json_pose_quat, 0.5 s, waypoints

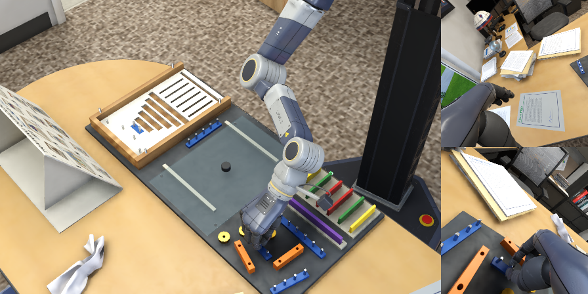R 581 -68 39, 8 -2 -100, 96 -28 8, 0, tips 15 40 124, 16 57 125, 7 44 70, -10 40 62, -21 39 56. L 371 335 413, 0 0 -100, -100 0 0, 96, tips 15 12 123, 21 -106 124, 4 -106 125, -13 -107 122, -28 -104 102. Base. Camera 1179 297 1189, -52 -40 -76, -58 82 -4
{"right": {"position": [0.581, -0.068, 0.039], "rotation": [0.033, 0.799, 0.600, 0.026], "gripper": 0.000, "thumb": [0.015, 0.040, 0.124], "index": [0.016, 0.057, 0.125], "middle": [0.007, 0.044, 0.070], "ring": [-0.010, 0.040, 0.062], "little": [-0.021, 0.039, 0.056]}, "left": {"position": [0.371, 0.335, 0.413], "rotation": [0.002, 0.707, -0.707, 0.000], "gripper": 0.096, "thumb": [0.015, 0.012, 0.123], "index": [0.021, -0.106, 0.124], "middle": [0.004, -0.106, 0.125], "ring": [-0.013, -0.107, 0.122], "little": [-0.028, -0.104, 0.102]}, "base": [0.000, 0.000, 0.000]}

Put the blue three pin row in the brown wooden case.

{"right": {"position": [0.580, -0.076, 0.093], "thumb": [0.016, 0.046, 0.122], "index": [0.017, 0.050, 0.123], "middle": [0.007, 0.044, 0.065], "ring": [-0.010, 0.041, 0.059], "little": [-0.021, 0.040, 0.053]}}
